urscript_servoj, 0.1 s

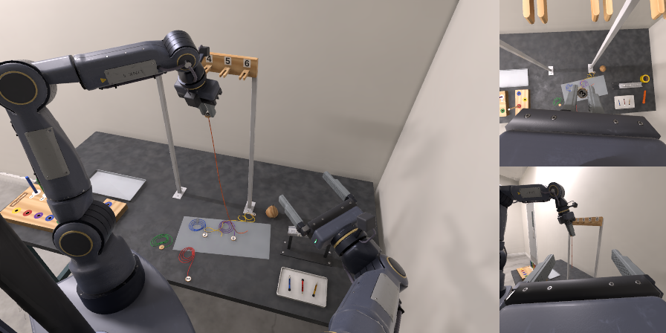R joints 30 28 25 100 72 78 45, 482 -99 547, 12 98 17, 98 -15 16, 110. L joints -30 3 -16 86 144 -76 44, 466 285 568, 38 21 -90, 49 -87 0, 19. Torso joints 589. Camera 92 -375 1001, 48 59 -65, 79 -61 3
servoj([0.5296, 0.4819, 0.4432, 1.7403, 1.2521, 1.3653, 0.7868]) # right
rq_move(0) # right
servoj([-0.5157, 0.0591, -0.2711, 1.5034, 2.5122, -1.3328, 0.7633]) # left
rq_move(212) # left
set_torso([0.589])

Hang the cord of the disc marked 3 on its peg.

servoj([-0.4961, 0.0465, -0.2797, 1.3587, 2.5070, -1.4604, 0.6940]) # left
rq_move(220) # left
